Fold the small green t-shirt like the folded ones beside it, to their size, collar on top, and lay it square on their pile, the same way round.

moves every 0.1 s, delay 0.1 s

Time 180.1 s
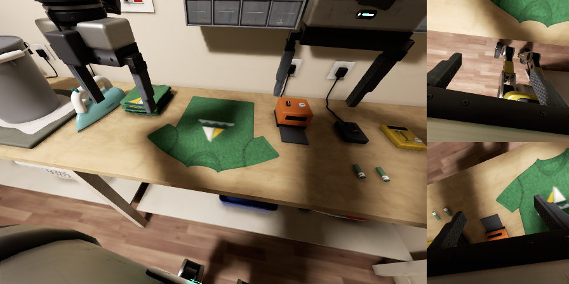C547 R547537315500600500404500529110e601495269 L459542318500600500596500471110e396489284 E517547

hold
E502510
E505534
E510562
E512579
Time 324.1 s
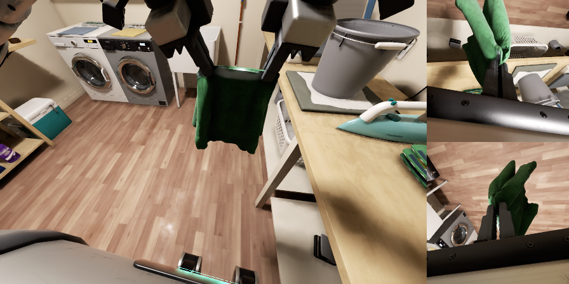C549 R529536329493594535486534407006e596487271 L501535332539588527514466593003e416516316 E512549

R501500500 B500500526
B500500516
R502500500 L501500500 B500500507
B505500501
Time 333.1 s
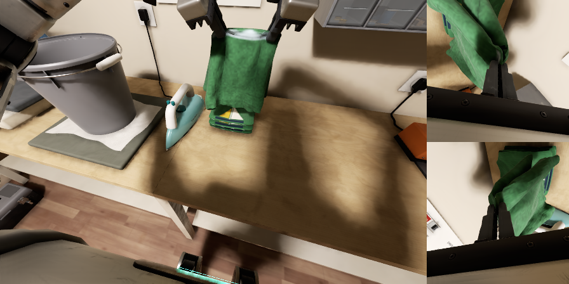C549 R537527362497577563485562423005e592490278 L509526366544573551515437576003e422517318 E512549

R505499524508500500500 L506500525507500499500
R505499524508500499500e496502504 L505499524507501499500
R506500524507501499500 L505499524507501499500
R505500523507501499500 L505501525507501498500
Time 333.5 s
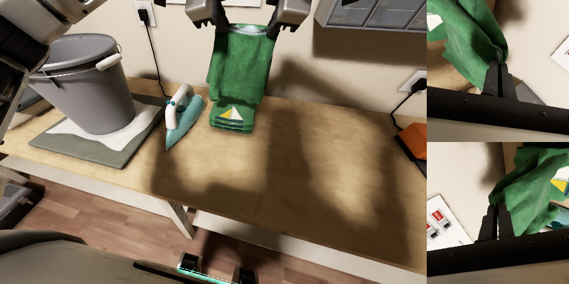C549 R540526374498569572486571431005e590492281 L512526378546566559515429569003e426518320 E512549

R505502523507500499500 L505502525507501498500
R505502524507500499500 L505502524508500499500
R506502524507500499500 L506502524508500499500
R506502524508501499500 L505503525507501499500
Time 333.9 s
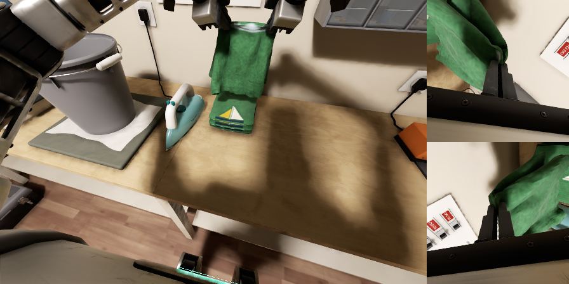C549 R542527383499563578487577438005e588494284 L514527387548560564514422562003e428520321 E512549

R505503524508501499500 L505503525507501498500
R505504523507500499500 L505503524507501498500
R505504523507500499500 L505504524507500499500
R506504524507500499500 L505504524507500499500
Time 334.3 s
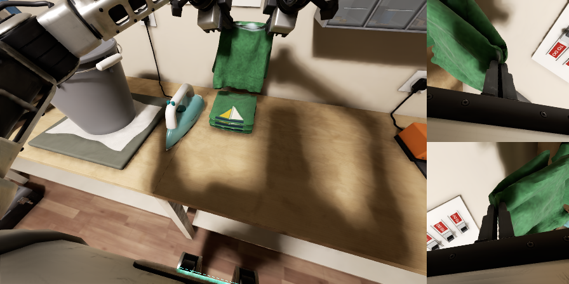C549 R545529393501554584488584446005e586499287 L517528398550552569513416554003e432523322 E512549

R505504524507500499500 L505504524507501498500
R505504524507500499500e489509508 L505504525507501498500
R505504523507501499500 L505504524507500498500
R505504521507501499500 L505504522507500499500
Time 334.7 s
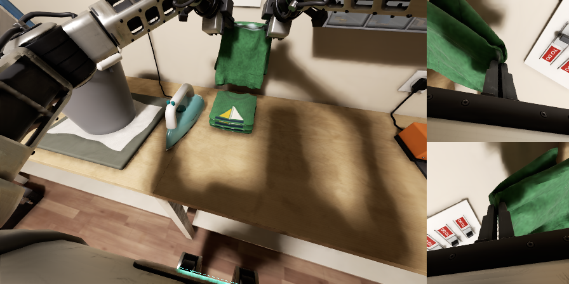C549 R547531404502545589489589455005e582503291 L519530409552543574511411545003e437526324 E512549

R505504520506500499500 L504504521506501499500
R505504519506500499500 L504504519506501499500
R504504517505500499500 L504503517505500499500
R503503514505500499500 L503503515504500499500
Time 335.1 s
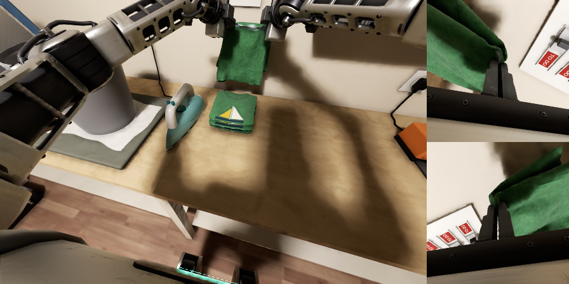C549 R549533412503537593490592463005e577509295 L521532418553536577510407537003e443528324 E512549

R503502513504501499500 L503502513504501499500
R502502511503501499500 L502502511504500499500
R502501509503500499500 L501502510503500499500
R502501507503500499500 L502501508502500499500
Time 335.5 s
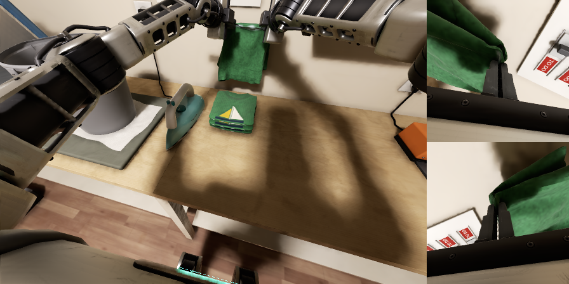C549 R550534418504532595492594468005e572514297 L522533424554531578509406532003e449530325 E512549

R502501506502500500500 L501501506502500499500
hold
hold
L500499500
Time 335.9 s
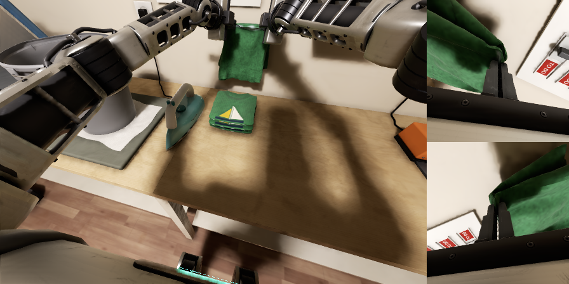C549 R551534420504530595492595470005e570516298 L523534426555529579508405530003e451530325 E512549

hold
hold
hold
hold
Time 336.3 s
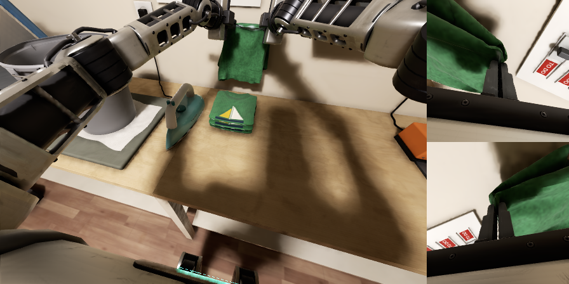C549 R551534420504530595492595470005e570516298 L523534426555529579508405530003e452530325 E512549

hold
hold
hold
hold
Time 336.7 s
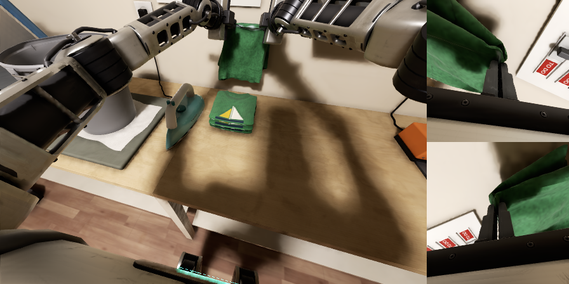C549 R551534420504530595492595470005e570516298 L523534426555529579508405530003e452530325 E512549

hold
hold
hold
hold
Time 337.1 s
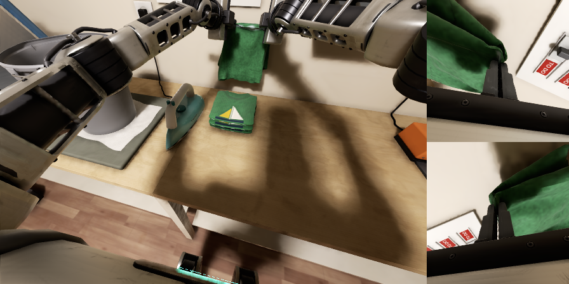C549 R551534420504530595492595470005e570516298 L523534426555529579508405530003e452530325 E512549

hold
hold
hold
hold
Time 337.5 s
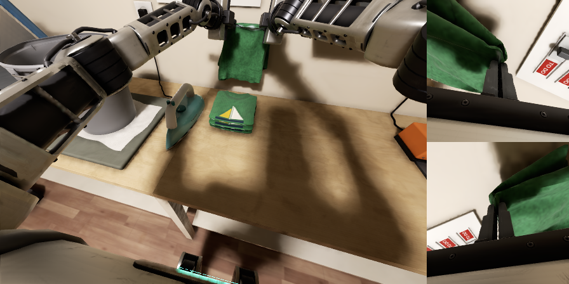C549 R551534420504530595492595470005e570516298 L523534426555529579508405530003e452530325 E512549

hold
hold
R500502501 L500501500
R500504501 L500503500
R500506500 L500506500499500501500
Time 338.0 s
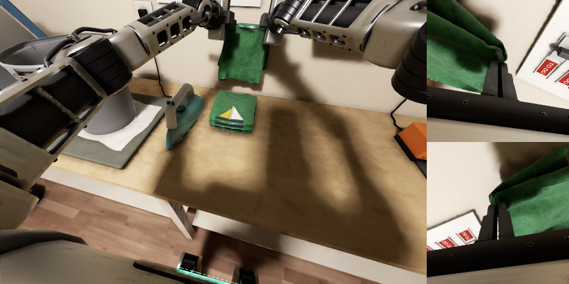C549 R551535420504530595492595470005e570516298 L523534426555529579508405530003e452530325 E512549

R500507499 L500508499
R500509498499500500500 L500509498499499500500
R499510498 L499510498
R499511496499500500500 L498511496499500500500
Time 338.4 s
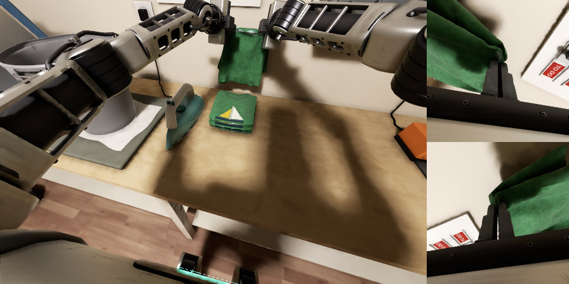C549 R551538419504531595492595469005e570517298 L523538425554531579508405531003e451531325 E512549

R499512494498499501500 L498512494499500501500
R498511492 L498511491499499501500
R497509490499500500500e513502497 L497510489499499501500
R497507488499500500500e515503497 L497507488498500501500
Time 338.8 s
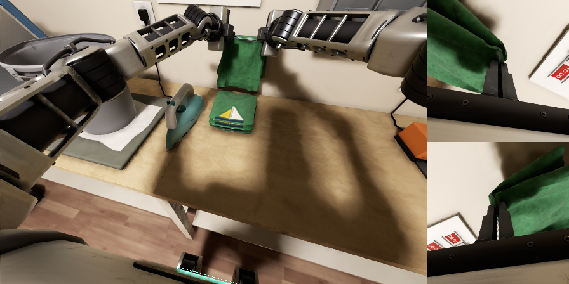C549 R550543416503533594492594467005e574518298 L522543422553532579509406533003e447534325 E512549

R497505486498500501500e517505496 L497505487
R497504486e516506496 L496504486499499500500
R496504486499500500500e515506495 L496504486499499500500
R496505487499499500500e514509496 L496505487498500501500
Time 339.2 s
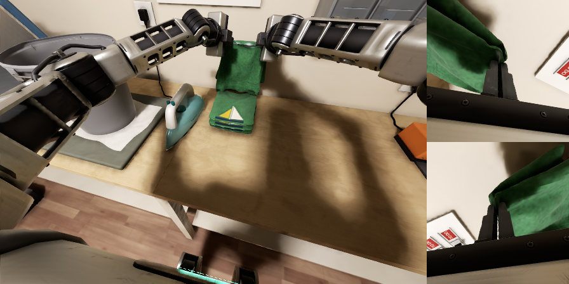C549 R548546410502535593491593465005e581520296 L520545416552534578509407535003e441536324 E512549

R497506487498499501500e512512498 L497506487498500501500
R497507488e511513497 L498507488
R497508488499500500500e509514498 L497508489499499501500
R497509489499500500500 L497509489
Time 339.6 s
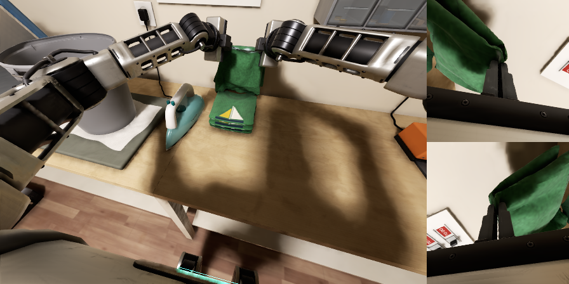C549 R547549405501538593490592463005e586524295 L519548411551537578510408537003e436538323 E512549

R497509489499500501500e507511498 L497509488498500500500
R497510489498500501500e507513497 L497510489498500500500
R497510489 L497510489498499501500
R497510490499499500500 L497511489e492502498
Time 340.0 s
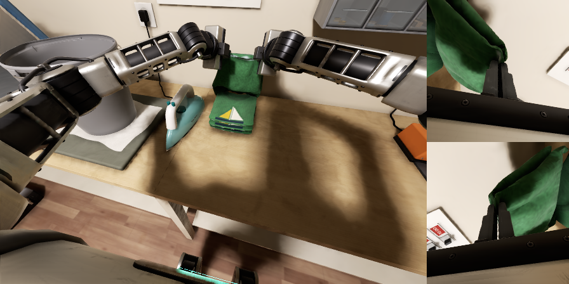C549 R545553400501540592490591461005e590530293 L517552406550539577510409540003e432540322 E512549

R497509490498499501500 L497509489499500501500e492501498
R497510489e505511497 L497509489499500501500
R497510489499500500500e505514497 L498510490498499501500
R498511489499500500500e505510497 L498510490
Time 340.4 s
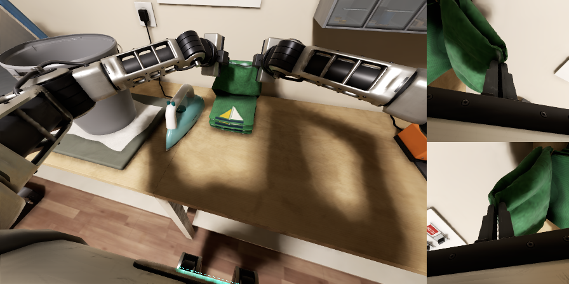C549 R544558395500542591489590459005e593535292 L516557401549542577511410542003e428542321 E512549

R498511490498500501500e504509497 L497511489498500500500
R497509490498500501500e504506497 L497509490498500500500
R497510489e504509497 L497511490
R498511490499500500500e504514496 L497512490499499501500
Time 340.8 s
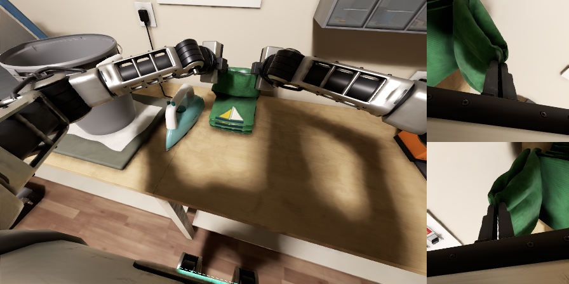C549 R543561391500544590489589457005e594537291 L515561397549544576511411544003e426543320 E512549

R497510491498500501500e503513496 L497510490499499501500
R497510490498500501500 L498510489498500501500
R497510489 L497511489498500501500
R498510490499500500500 L497510490
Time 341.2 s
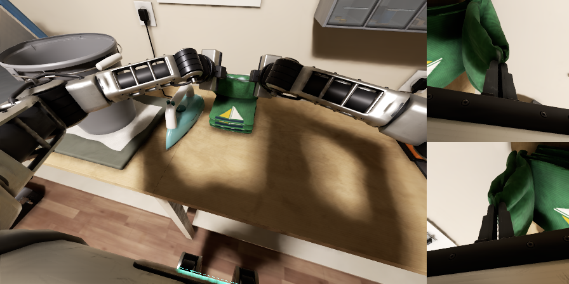C549 R541566386499546589488588455005e595542289 L514565392547546575512412546003e423546319 E512549

R497511490498499500500e503510496 L497510490499499501500
R497511490498499501500e502515495 L498510489498499501500
R497510489498500501500 L497510490
R498510489 L497510490498500500500
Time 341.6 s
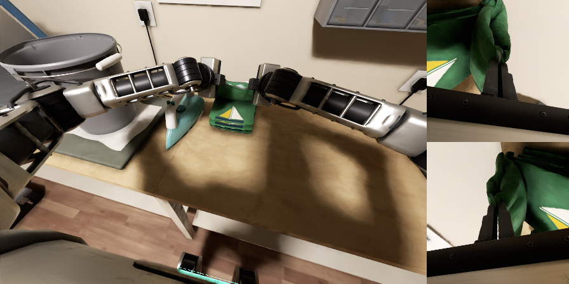C549 R540571382498548588488587452005e597547287 L513570387546548575513413548003e421548317 E512549

R497510490499500500500 L497510489498500501500
R498510490498500501500 L498510489
R497510489e502511495 L498510489499499501500
R497510489498499501500e500516494 L497510489498499500500
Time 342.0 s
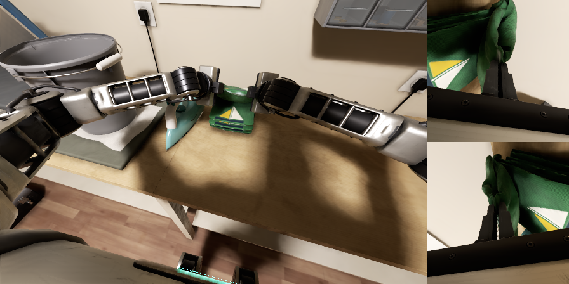C549 R539575377498550587487586450005e598550286 L511574383545550574513414549003e419550316 E512549

R497510489 L497509490498499501500
R497510489499500500500 L497510490
R497510490498500500500 L497510489498500501500
R497509490 L497510489
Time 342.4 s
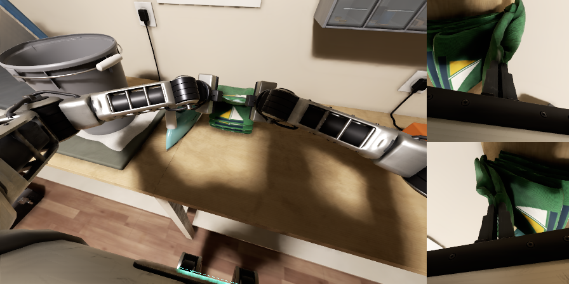C549 R538580372497551586487585449005e598555283 L510579378544552573514415552003e418552315 E512549

R497509489498500501500 L497510489498500500500
R498510489498500501500e501510495 L497510489498499501500
R497510489e500515493 L497509489
R498508490499500500500e500510495 L498509491499500501500
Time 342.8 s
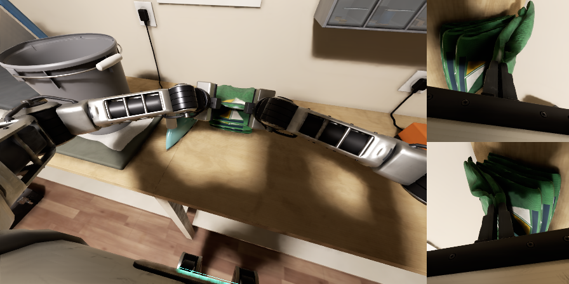C549 R537584367496554584486583446005e599558282 L509583373543554572514417554003e416554313 E512549

R498507492499500501500e502502497 L498508492
R498507493498500501500e502498499 L498506493499500500500
R498506494e502497500 L498505494499499500500
R498504495e503497500 L499504495
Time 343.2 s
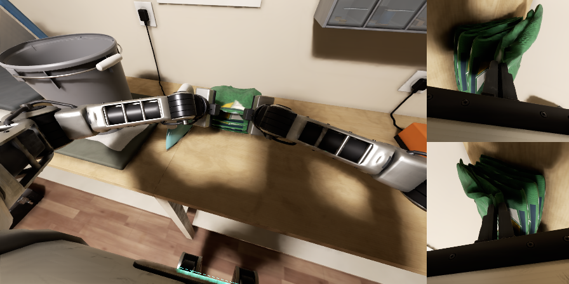C549 R536587364496555583485582445005e599561280 L508586370543555572514418555003e414555312 E512549

R499502497e502498500 L499503497499500501500
R500501499
L500500500
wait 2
R499502499498499500500 L499502499499500500500
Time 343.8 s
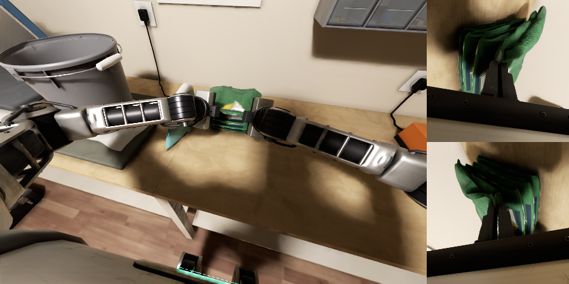C549 R535588363496555583485582445005e600560280 L507587369542556571515418556003e414556312 E512549

R499503498497499501500e499505498 L499505498
R499503498497500501500e498508497 L499505498498500500500
R499504498498500501510e498508497 L500504499497500500510
R499502498498500501507 L500501499498500500509
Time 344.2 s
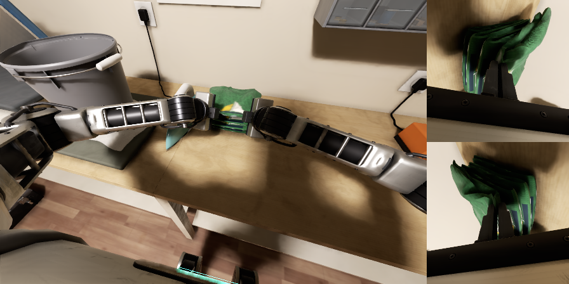C549 R535589362495558581485580442005e599561280 L507589368542558570515420558003e414556311 E512549

R500500497498500500504 L500499498498500501509
R499499497498500500500 L499498497498500501500
R499498496497500501508 L499498495497500501508
R498497493496501500500 L498497494497500501500
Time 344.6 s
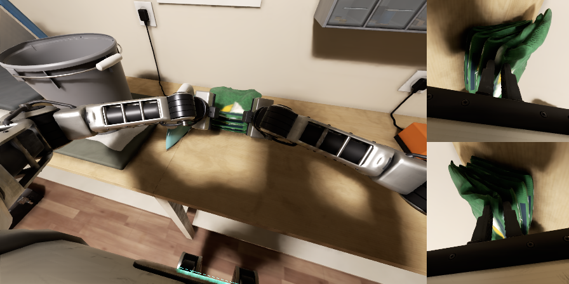C549 R535589361494560580484578440020e599562279 L507588367541561568516422560012e414555312 E512549

R498495492496502499500 L498495492496500501500
R497494490494502500500 L497493490495500501500
R497492489493502500500 L497492489493500501500
R497488488492502500500 L497489488492501501500
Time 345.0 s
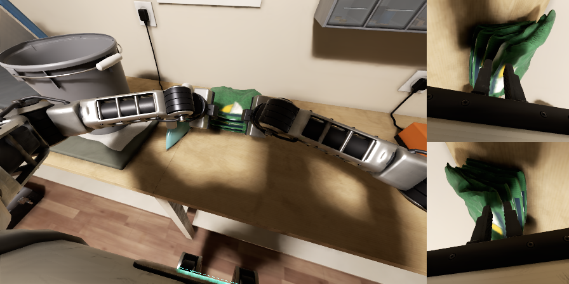C549 R534587357496566575483573434020e598561281 L506586363540566564517426565020e413553312 E512549

R497485488491502500504 L497485488491501501504
R497480490490502500500 L497480490490501501500
R498476493489502500509 L498477492489501502506
R499472496488502500500 L499473496489501502500
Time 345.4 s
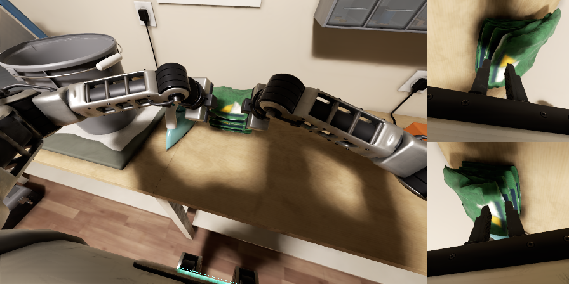C549 R532579352498576565481563425030e596556284 L504579359540575553519437575030e412548313 E512549

R499470499488502500506 L500470500488501501506
R501469504488502500500e487473515 L501468504488501501500
R502469507488502501506 L502468506489501501506e515478510
R503470509489501501500 L503470508490501501500
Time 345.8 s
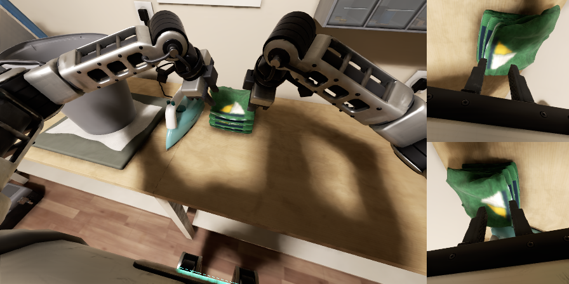C549 R533564353499588548477546414042e590543292 L504564359538585537522453585042e417537318 E512549

R502473510491500502506 L503472510491501501506
R502478510493500502500 L503478510492500501500
R503483510495500501500 L503483509495500501500
R502488508497500501500 L502488507497500501500
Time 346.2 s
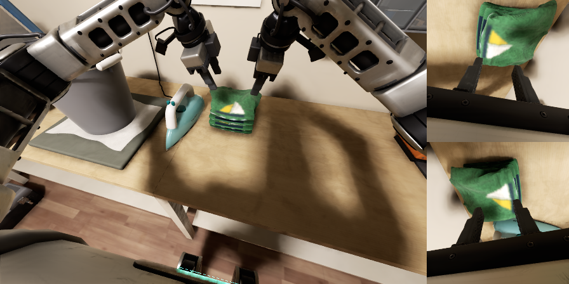C549 R534554357497593537477535409048e584535295 L506553363537589526524464590048e424531321 E512549

R501492505 L501492505498500500500
R501496502499500500500 L500496503
R501499501500500500503 L500499501500500500503
hold
